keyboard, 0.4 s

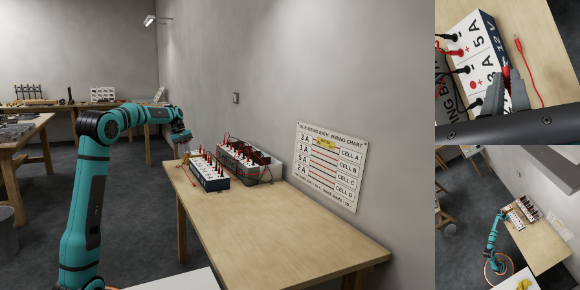R -155 453 1362, 37 87 -32, -93 32 -18, 10. Camera 619, 0 28 96, 100 -1 0

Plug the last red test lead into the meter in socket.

> a5 r36 w84 i18 e18 l18 x10
